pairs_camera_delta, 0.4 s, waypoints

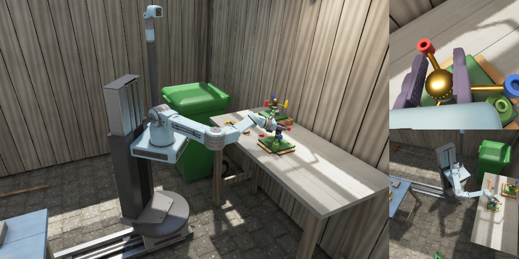R 517 -7 1489, 96 25 7, -6 48 -88, 34. Base. Camera 832, 0 -88 -48

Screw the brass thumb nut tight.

position x=-29 y=-3 z=+4
